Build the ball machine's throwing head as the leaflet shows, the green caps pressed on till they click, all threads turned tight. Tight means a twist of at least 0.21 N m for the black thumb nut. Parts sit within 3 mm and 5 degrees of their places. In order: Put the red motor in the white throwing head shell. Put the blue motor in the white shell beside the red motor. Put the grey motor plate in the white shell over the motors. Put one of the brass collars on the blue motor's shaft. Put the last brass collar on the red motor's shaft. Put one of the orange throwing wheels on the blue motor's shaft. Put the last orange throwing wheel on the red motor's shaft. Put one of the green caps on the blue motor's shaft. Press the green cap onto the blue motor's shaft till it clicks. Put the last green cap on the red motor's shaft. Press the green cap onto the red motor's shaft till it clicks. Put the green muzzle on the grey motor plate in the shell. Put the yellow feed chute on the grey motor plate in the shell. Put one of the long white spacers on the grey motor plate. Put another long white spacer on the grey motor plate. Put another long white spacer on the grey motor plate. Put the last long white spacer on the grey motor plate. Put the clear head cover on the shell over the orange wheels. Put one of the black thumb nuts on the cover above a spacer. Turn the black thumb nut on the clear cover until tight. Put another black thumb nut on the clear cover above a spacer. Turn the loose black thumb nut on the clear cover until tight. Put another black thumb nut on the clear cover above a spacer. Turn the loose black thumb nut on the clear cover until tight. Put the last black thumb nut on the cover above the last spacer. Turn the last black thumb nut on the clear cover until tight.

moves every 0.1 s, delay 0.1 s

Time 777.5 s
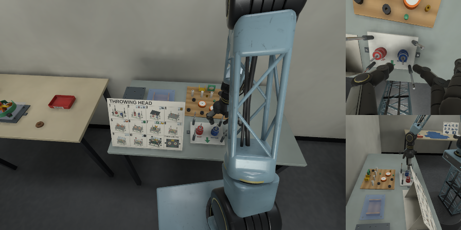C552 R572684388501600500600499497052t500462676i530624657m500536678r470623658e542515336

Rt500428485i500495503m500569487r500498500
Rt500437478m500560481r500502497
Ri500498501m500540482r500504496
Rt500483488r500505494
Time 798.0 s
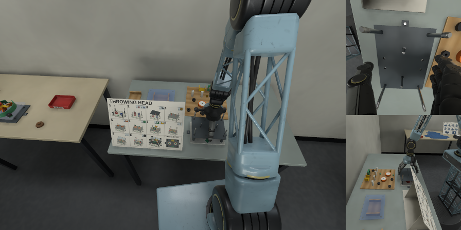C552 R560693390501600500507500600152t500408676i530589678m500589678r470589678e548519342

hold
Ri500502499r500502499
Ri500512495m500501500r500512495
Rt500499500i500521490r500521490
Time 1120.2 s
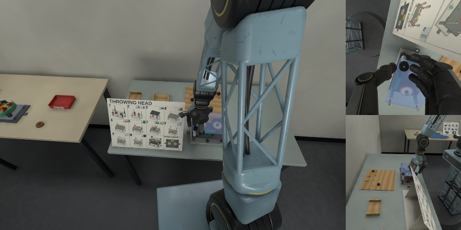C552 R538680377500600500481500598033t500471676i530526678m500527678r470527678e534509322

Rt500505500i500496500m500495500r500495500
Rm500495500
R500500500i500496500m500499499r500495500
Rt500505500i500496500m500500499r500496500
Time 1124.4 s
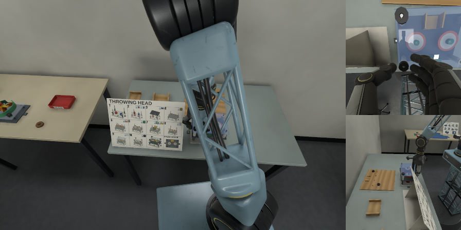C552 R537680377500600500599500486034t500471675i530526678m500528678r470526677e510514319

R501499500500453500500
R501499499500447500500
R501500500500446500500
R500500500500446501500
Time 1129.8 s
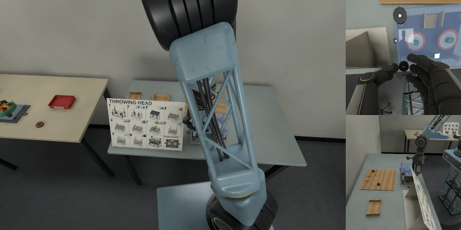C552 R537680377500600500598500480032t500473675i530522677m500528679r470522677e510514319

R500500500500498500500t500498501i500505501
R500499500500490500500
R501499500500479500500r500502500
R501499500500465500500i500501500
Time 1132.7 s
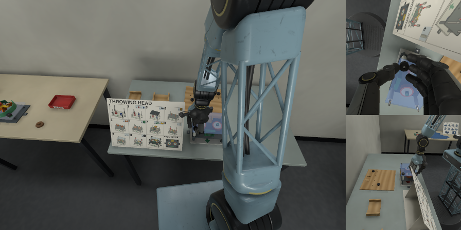C552 R538680377500600500481500598023t500479675i530516676m500525678r470517676e534509322

R500500501500506500500i500499500m500490498
R500501501500515500500m500489497r500499500
R500501501500528499500
R500501500500543499500e479503498
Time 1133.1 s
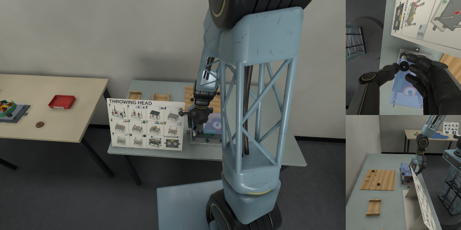C552 R538680377500600500495500600022t500479675i530515676m500524678r470516676e533509322

R499501500500552500500
R500501501500555500500i500499500
R500500501500555500500
R500500501500554499500
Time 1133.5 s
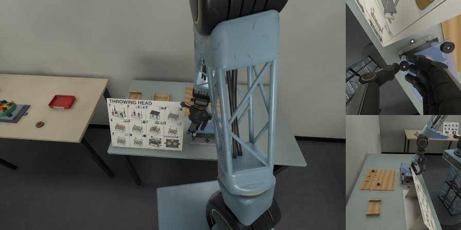C552 R538680377500600500564500577022t500479675i530515676m500524678r470516676e525510321

R500501501500554499500e471507498
R500501502500555499500
R501500502500549500500
R501500501500538500500
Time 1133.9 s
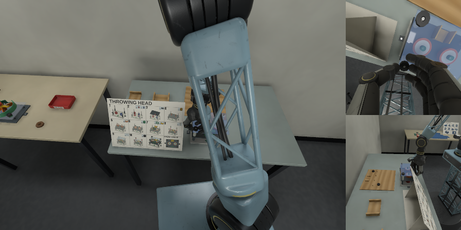C552 R537680377500600500600500510021t500479675i530514676m500524678r470516676e514513320

R501500501500524499500
R502500501500511499500
hold
R502500500
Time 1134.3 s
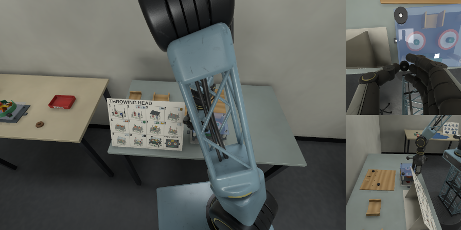C552 R537680377500600500598500480021t500479675i530514676m500524678r470516676e509514319

hold
Rt500505499m500495499
Rt500499500m500499500
Ri500501500m500501500r500501500
hold
Rt500500499i500502500m500501500r500502500
Rt500499500i500502500m500502500r500502500
Rt500496500i500506501m500505500r500506501
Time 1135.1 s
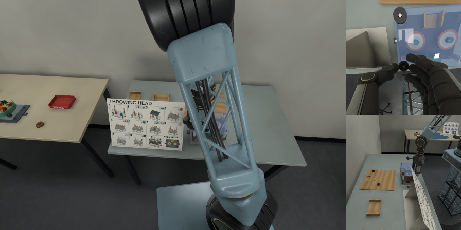C552 R537680377500600500598500480025t500476675i530516676m500525679r470517676e509514319

Rt500494500i500509501m500503499r500507501
Rt500494500i500509501m500501499r500507501
Rt500497500i500507501r500505501
R500500500500494500500m500499500r500504501
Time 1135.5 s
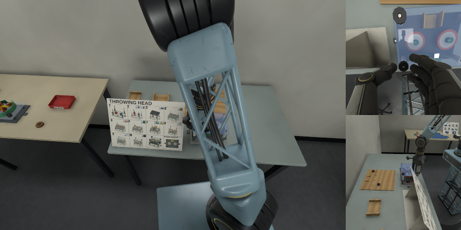C552 R538680377500600500598500480033t500471675i530524677m500528678r470524677e509514319

R500500500500484500500
R501499500500471500500
R501499499500458500500
R501499499500450501500
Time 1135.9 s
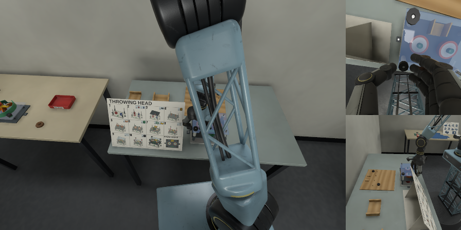C552 R538680377501600500599499511033t500471675i530526678m500527678r470527678e512513320

R501499500500447501500e524494501
R501499500500446501500
R500499500500446500500
R501500500500448500500
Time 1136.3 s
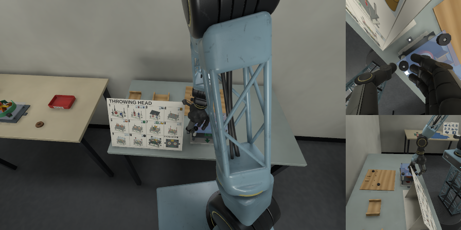C552 R538679377500600500563500578033t500471675i530526678m500527678r470527678e522510320

R500500500500456501500
R500500500500467501500
R501500500500481500500
R500500500500493500500
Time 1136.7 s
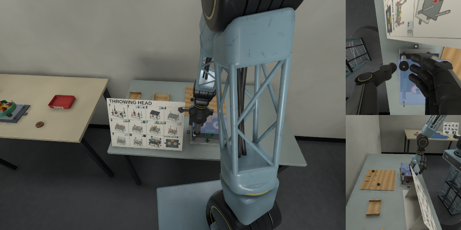C552 R538679377500600500510500600033t500471675i530526678m500527678r470527678e530509321

hold
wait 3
Rt500502500i500498500m500497500r500498500
Rt500504500i500496500m500496500r500496500
R500501500m500496500
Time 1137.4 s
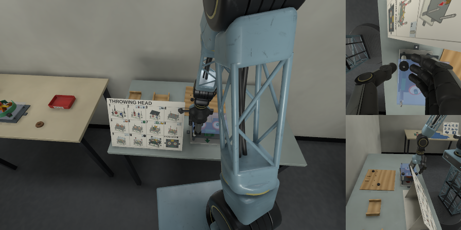C552 R538679377500600500507500600033t500471675i530526678m500527678r470527678e531509321

Rt500504500i500496500m500501500r500496500
Rt500504500i500496500m500501500r500496500
hold
Rt500501500i500501500m500498500r500501500
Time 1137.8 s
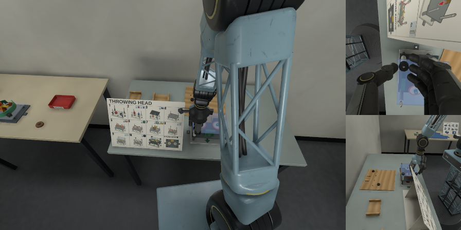C552 R538680377500600500507500600027t500476675i530521678m500526678r470521678e531509321

Rt500504498i500499499m500495499r500498499
Rt500509497i500497499m500493499r500496499
Rt500511496i500495498m500492498r500494498
Ri500496499
Ri500496499m500491498r500497499
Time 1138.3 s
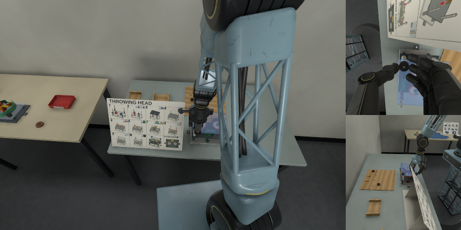C552 R538680377500600500507500600023t500478675i530518677m500524678r470518677e530509321

R500500501500499500500t500509497
hold
R500500501500504500500r500499500
R500501501500513500500
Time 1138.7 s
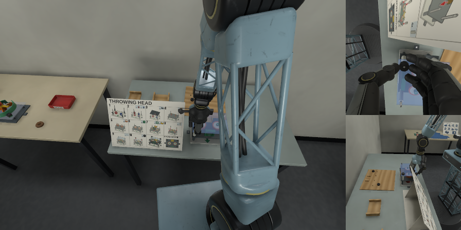C552 R538680377500600500507500600022t500479675i530515676m500524678r470515676e530509322

R500501501500525500500
R500500501500537500500
R500500501500545500500
R499500501500549499500t500510497e475504498
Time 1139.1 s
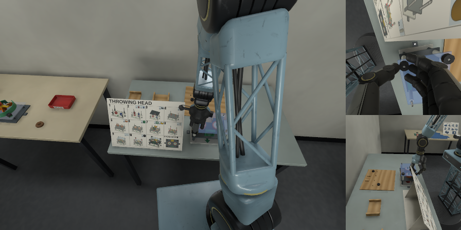C552 R538680377500600500539500592021t500479675i530515676m500523678r470514676e527510321

R499500501500550499500
R499501502500549499500m500492497r500499500
R500501501501545500500i500499500m500491497
R500501502501536500500
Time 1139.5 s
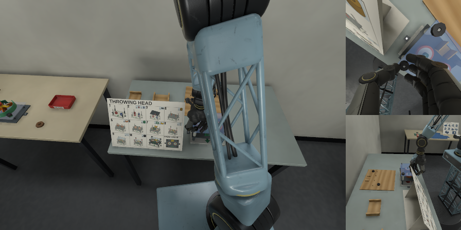C552 R538680377500600499589500546020t500480674i530515676m500523678r470514676e518512321

R500501502500524500500
R501501502500512499500
Rt500507497
Rt500507498i500500501
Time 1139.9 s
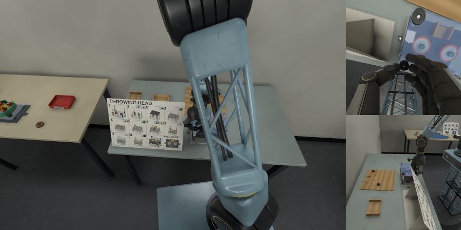C552 R537680376500600500599500511020t500480674i530514676m500524678r470514676e513513320

Rr500501500
Rt500504499m500495499
Rt500501500i500500499m500499500r500500501
Rt500499500m500501500r500501500
Ri500501499m500501500
Rt500499500i500502500m500501500
Ri500503501m500502500r500502500
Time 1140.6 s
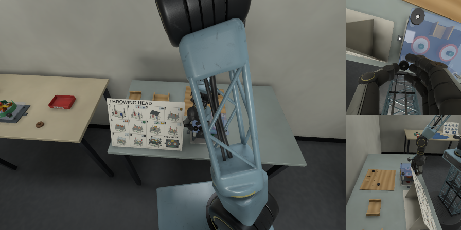C552 R538680377500600500599500510024t500478675i530514675m500525679r470514676e513513320

Rt500496499i500505500m500505499r500505500
Rt500494500i500509501r500509501
Rt500493501i500509502m500502500r500509502
R500500500t500494501i500508502m500499500r500508502
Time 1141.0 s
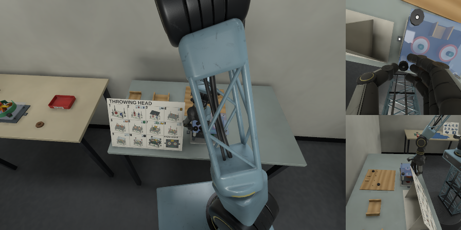C552 R538680377500600500599500510030t500475675i530519676m500528678r470519676e513513320

R500499500500495500500t500498501
R500499500500485501500
R500499500500472501500
R501499499500458500500e516496500
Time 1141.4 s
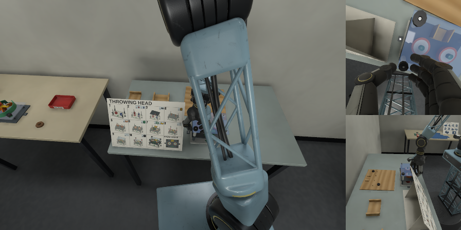C552 R538680377500600500598500519034t500470676i530526678m500528678r470526678e515512320

R500499499500449500500
R500499499500446500500
R501500500500446500500
R501500500500446501500
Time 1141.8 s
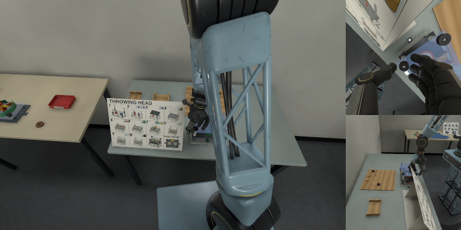C552 R538679377500600500564500577034t500471676i530526678m500528678r470526678e523510320

R500500501500448501500
R501500501500457500500
R500500500500469500500
R499499500500484500500
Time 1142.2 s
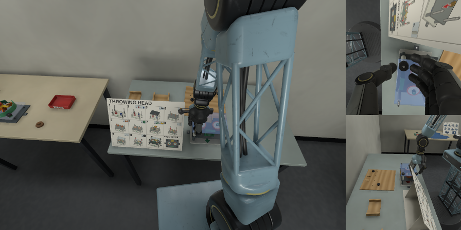C552 R538680377500600500495500600034t500471676i530526678m500528678r470526678e531509321

hold
R501500500
hold
hold
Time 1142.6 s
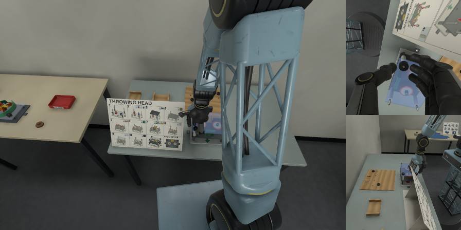C552 R538679377500600500481500598034t500471676i530526678m500528678r470526678e533509322

hold
R503501500t500504500i500497500m500496500r500497500
R506502500t500507500i500494500m500493500r500493500
R507502501t500510500i500490500m500490500r500490500
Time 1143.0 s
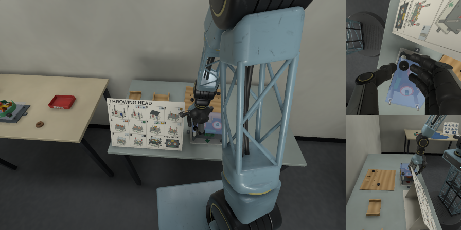C552 R539680377500600500482500598031t500472676i530525678m500526678r470525678e533509322

R507502501t500505500i500498500m500497500r500498500
R504501500500499500500t500506497i500499499m500498498r500499499
Rt500516492i500495497m500493496r500494497
Rt500532483i500482493m500481493r500481493
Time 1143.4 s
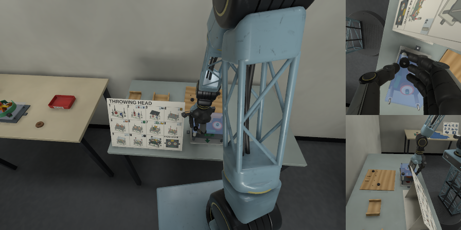C552 R541680377500600500481500598018t500480675i530520677m500521677r470520677e535509323

R500500500500502500500i500482494m500481494
R500500500500509500500t500521491i500487497m500483495r500490497
R499500499500517500500t500521490i500486496m500482494
R499500498500530500500t500524487i500484494m500479492r500498499
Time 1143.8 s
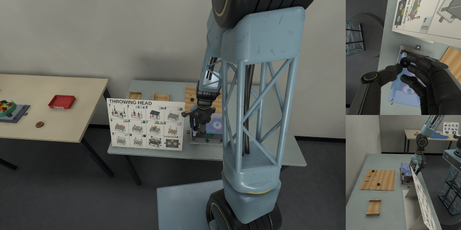C552 R541680377500600500489500599011t500486672i530516677m500520677r470503672e534509323

R499501497500540500500t500526486m500478491
R498501496500545500500t500527486i500483493m500476491r500496499e478502497
R498501496500546500500t500526486i500484493e477503496
R497501497500547499500t500525487r500499500e478504496
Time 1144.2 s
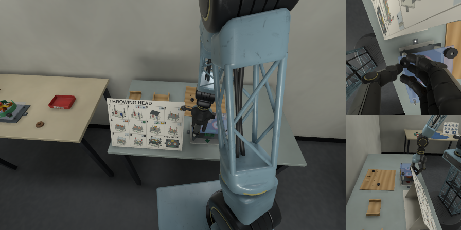C552 R540680375500600500543500590010t500488672i530514677m500521678r470501671e529509321

R498503497500547499500i500486494m500477491
R498503498500547500500t500518491i500488495m500478492r500501501
R498503498500547500500t500517493i500489496m500479493r500502502
R497503498500548499500t500515493i500490496m500480493r500503502e472507498
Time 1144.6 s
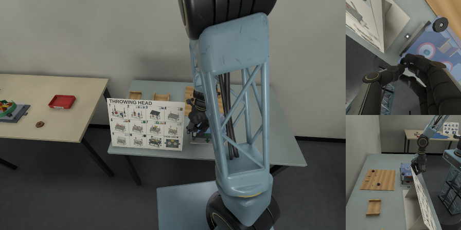C552 R538680374499600499589501546007t500492670i530512676m500522679r470501671e521510319

R497504499500547499500t500514493i500491496m500481493
R498504499501539499500t500512495i500493497m500482494r500503501
R499504498500529499500t500509496i500495498m500483494r500503501
R500505498500517499500t500508497i500497499m500484495r500504501
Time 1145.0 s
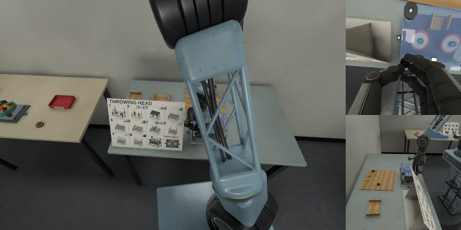C552 R537679375499600500600501491007t500492671i530509675m500522679r470504673e512513318

R501505497t500507498i500499499m500485495r500503501
Rt500506498m500485495r500503501
hold
Rt500505499i500500499m500486495
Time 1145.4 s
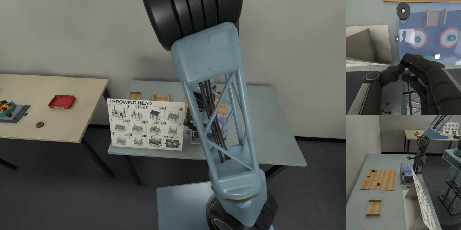C552 R536679375499600501598501482007t500492670i530508675m500522679r470507674e510513317

Rt500498501i500505501m500491497r500506502
Rt500486504i500514502m500500498r500515503
Rt500477505i500518502m500506498r500520503
Rt500476506i500521503m500508499r500517502
Rt500475506
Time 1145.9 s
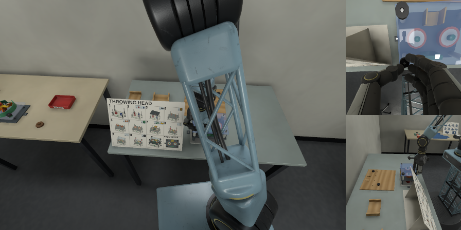C552 R537679374499600501598501482012t500487671i530518677m500522678r470519677e510513317

Rt500488503
Rt500497500m500501500
Ri500501500
Rt500502499
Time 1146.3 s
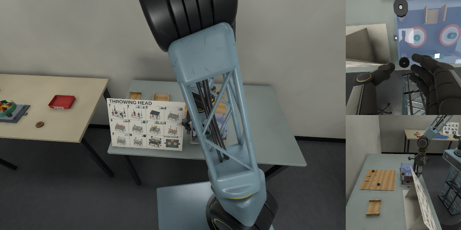C552 R537681374500600500598500481041t500466677i530529678m500530678r470529678e509514318

hold
Rt500501500
hold
R500499500
R500497500
R500491500
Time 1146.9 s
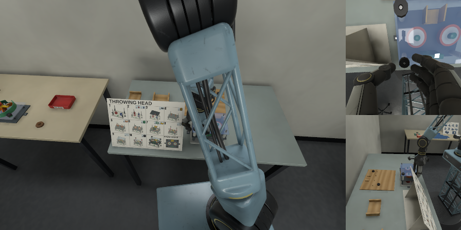C552 R537680374500600500598500480038t500468676i530530678m500530678r470529678e509514318

R500484500
R501474500
R501465502500498500500
R501458510500489500500
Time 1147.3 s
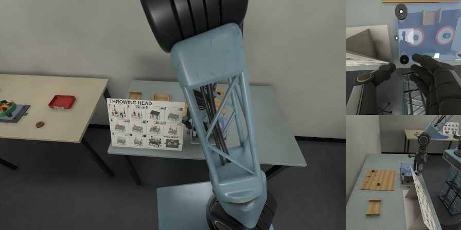C552 R537672374500600500598500481038t500468676i530530678m500530678r470529678e512509308

R501458519499479499500
R502472529499469499500e510497499
R502489535500462500500e504505518
R503499539500458500500
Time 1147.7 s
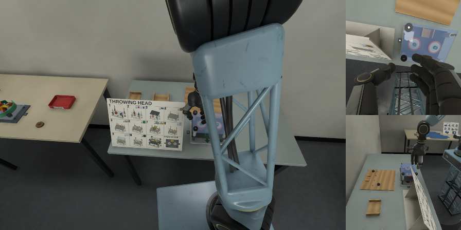C552 R537658381500600500600500508038t500468676i530530678m500530678r470529678e517505304

R503500539500457500500
R503500539500456500500
R503501540500456501500
R503502540501456501500
